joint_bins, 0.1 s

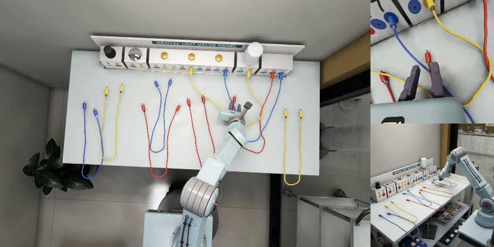R joints 0 40 -27 105 121 28 49, 684 -184 57, 76 -14 -64, -18 -98 -1, 25. Torso joints 539. Base. Camera 494 35 1264, 9 1 -100, 5 -100 0

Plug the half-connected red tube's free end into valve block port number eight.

129 128 129 128 126 129 128 19 128 128 128 128
